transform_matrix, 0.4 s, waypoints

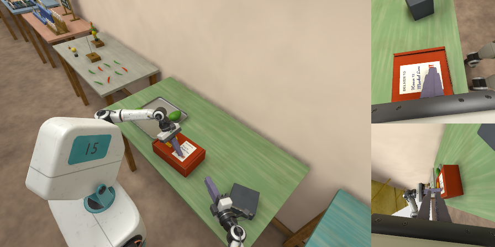R 471 -150 183, 41 90 -14, -19 -7 -98, 12. L 516 92 108, 4 -53 -85, -100 -8 0, 0. Base. Camera 78 -410 1046, 48 50 -72, 72 -69 0
right matrix: 0.891 -0.194 0.411 0.471 -0.430 -0.068 0.900 -0.150 -0.146 -0.979 -0.144 0.183; gripper: 0.012
left matrix: 0.067 -0.997 0.038 0.516 -0.846 -0.077 -0.528 0.092 0.529 0.004 -0.849 0.108; gripper: 0.000
base: 0.000 0.000 0.000

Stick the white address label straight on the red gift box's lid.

right matrix: 0.891 -0.193 0.411 0.471 -0.430 -0.068 0.900 -0.150 -0.146 -0.979 -0.144 0.183
left matrix: 0.066 -0.997 0.037 0.515 -0.846 -0.076 -0.529 0.092 0.530 0.004 -0.848 0.124
